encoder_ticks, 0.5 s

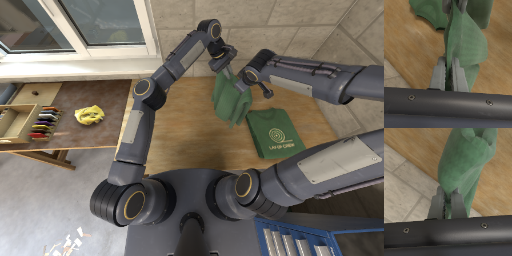R joints 22 12 34 111 -59 44 3, 502 -253 1125, 52 -14 -85, -52 74 -44, 7. L joints -16 83 86 34 -73 87 -99, 573 -206 1124, -5 -53 -85, -51 74 -43, 7. Torso joints 589. Base. Head -2 61. Camera 39 -4 1585, 48 -2 -88, -4 -100 0
2302,2185,2434,3311,1378,2552,2080,7,1867,2988,3030,2438,1218,3034,918,7,589,0,0,2048,2020,2741

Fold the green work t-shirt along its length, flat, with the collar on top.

2243,2172,2422,3368,1327,2615,2287,6,1860,3008,3057,2436,1220,3084,823,4,588,0,0,2048,2019,2741
